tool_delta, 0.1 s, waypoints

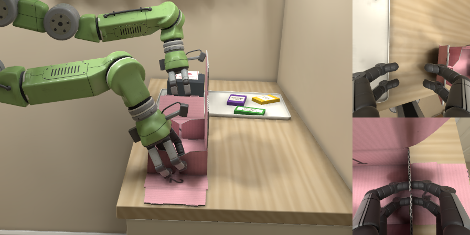R 16 468 961, 49 87 -2, -5 0 -100, 0, tips 18 -8 129, 18 6 130, -18 7 131, -18 -7 130. L 31 423 1321, 19 92 -34, -4 -34 -94, 48, tips 18 32 131, 18 -32 131, -18 -32 131, -18 32 130. Base. Camera 481, 1 34 94, 100 -3 0

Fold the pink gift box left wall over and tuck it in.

R497500501501509499501t500515490i500477483m500475481r500524482 L500500500501500501500t500501500i500500500m500500500r500500500 B500500500
